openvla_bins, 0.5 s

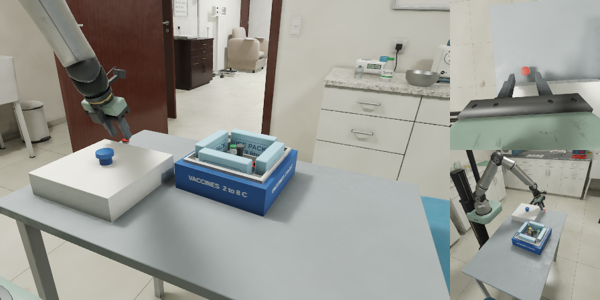R -301 -48 859, 14 67 73, 92 19 -35, 43. Camera 1190, 3 -91 -40

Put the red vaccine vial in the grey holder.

132 154 149 127 128 127 99
